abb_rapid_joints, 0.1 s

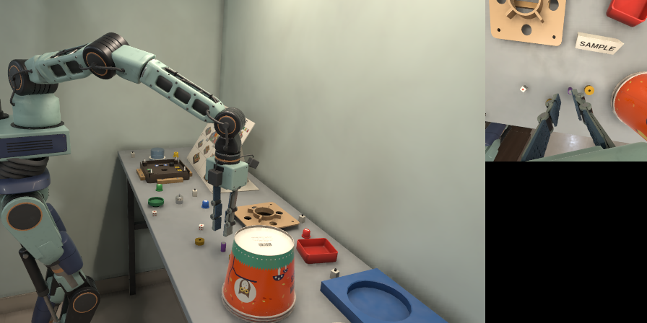R joints 71 71 28 51 -28 64 -61, 364 -574 74, 0 2 -100, 22 -97 -2, 29. Torso joints 417. Base. Camera -146 -1307 543, 58 76 -31, 81 -59 7
MoveAbsJ [71.4,70.5,27.5,51.3,-28.3,64.3,-60.9], vmax, fine, tool0;
g_MoveTo 29.0;
Set_torso [416.6];
Set_base [0.0,0.0,0.0];

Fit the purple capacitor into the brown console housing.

MoveAbsJ [71.3,73.0,27.5,49.3,-29.9,63.1,-61.0], vmax, fine, tool0;
